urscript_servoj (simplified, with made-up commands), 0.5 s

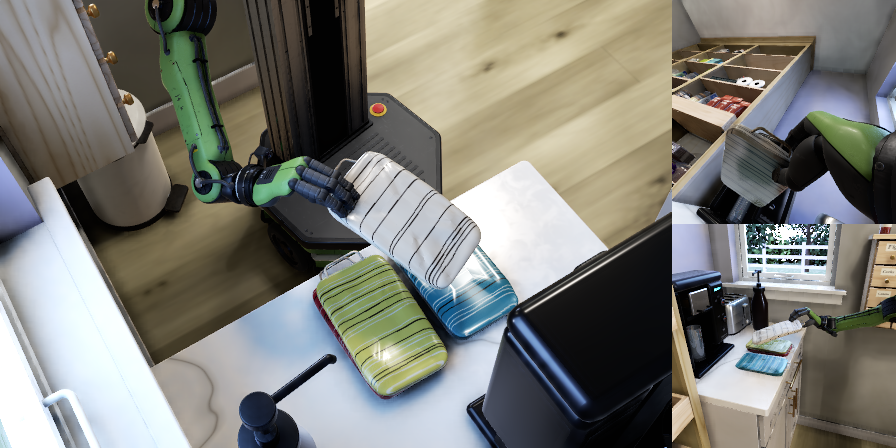R joints -1 44 57 65 48, 508 -430 1088, 89 38 -26, 24 12 96, 12, tips 16 32 124, 21 60 126, 4 58 126, -12 56 122. Torso joints 872. Camera 1041 -864 2149, -41 32 -85, 67 74 -5
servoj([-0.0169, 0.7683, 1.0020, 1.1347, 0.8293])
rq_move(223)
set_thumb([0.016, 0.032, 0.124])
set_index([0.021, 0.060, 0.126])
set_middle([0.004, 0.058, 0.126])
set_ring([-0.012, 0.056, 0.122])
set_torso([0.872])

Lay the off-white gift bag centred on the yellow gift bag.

servoj([0.0489, 0.8580, 0.7742, 1.2126, 0.9071])
rq_move(254)
set_thumb([0.015, 0.051, 0.118])
set_index([0.020, 0.047, 0.121])
set_middle([0.004, 0.052, 0.123])
set_ring([-0.012, 0.054, 0.120])
